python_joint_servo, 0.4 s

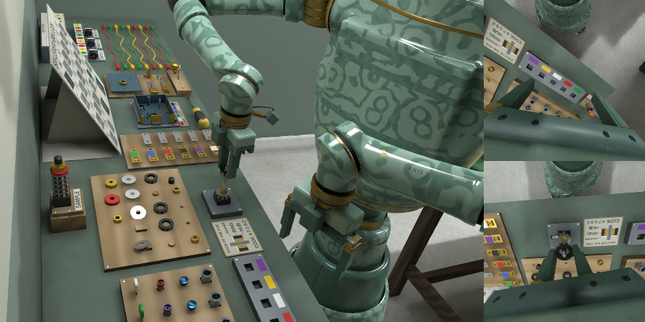R joints 83 54 -107 131 92 -90 122, 319 -212 102, 0 -1 -100, 25 97 -1, 32. L joints 85 29 -96 109 109 -99 111, 407 92 145, 0 0 -100, 1 100 0, 110. Torso joints 378. Base. Camera 935 341 688, -64 -53 -56, -71 69 15
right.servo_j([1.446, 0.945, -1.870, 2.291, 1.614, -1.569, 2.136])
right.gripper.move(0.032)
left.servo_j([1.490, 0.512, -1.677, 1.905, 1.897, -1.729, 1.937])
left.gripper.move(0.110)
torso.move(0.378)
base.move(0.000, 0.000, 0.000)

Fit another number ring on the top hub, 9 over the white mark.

right.servo_j([1.343, 0.906, -1.910, 2.197, 1.463, -1.469, 2.086])
right.gripper.move(0.000)
left.servo_j([1.488, 0.511, -1.678, 1.904, 1.895, -1.728, 1.936])
